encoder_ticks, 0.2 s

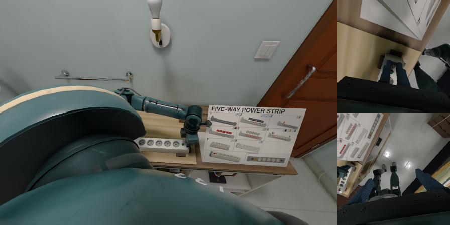R joints 134 48 -104 111 -57 98 -118, 367 -196 437, 0 0 -100, 0 -100 0, 110. L joints 44 53 -67 116 60 -88 19, 367 217 75, 0 0 -100, -64 -77 0, 15. Torso joints 450. Base. Head 47 45. Camera 85 60 601, 48 52 -70, 73 -68 0
3569,2600,863,3317,1404,3160,702,110,2550,2647,1282,3372,2728,1050,2262,15,450,0,0,2048,2585,2555

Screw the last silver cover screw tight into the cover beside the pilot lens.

3569,2600,863,3317,1404,3160,702,110,2559,2652,1291,3384,2742,1036,2265,22,450,0,0,2048,2585,2555
